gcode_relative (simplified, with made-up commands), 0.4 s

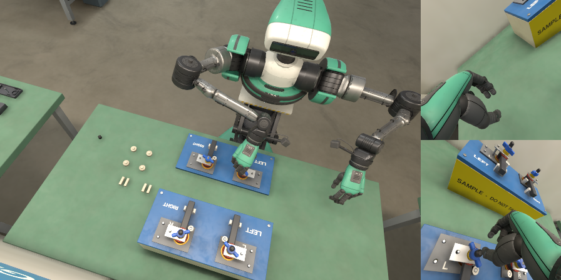R 495 -41 114, -1 0 -100, 97 -26 -1, 11, tips 15 29 124, 16 65 125, 7 43 73, -10 40 65, -22 41 58. L 501 302 152, 1 -1 -100, -100 0 -1, 32, tips 15 -23 124, 24 -70 126, 6 -70 126, -10 -40 66, -21 -39 60. Base. Camera 947 -126 990, -52 -8 -85, -27 96 8

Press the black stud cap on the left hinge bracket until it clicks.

T1 G91 G1 X0.5 Y-0.2 Z-2.5 A-0.5 B0.0 C-0.5 S10.6
T1 M100 (ring) 0.1 0.0 1.1
T1 M100 (little) 0.9 -1.0 1.0
T2 G91 G1 X0.0 Y0.0 Z0.0 A0.0 B0.0 C0.0 S31.9
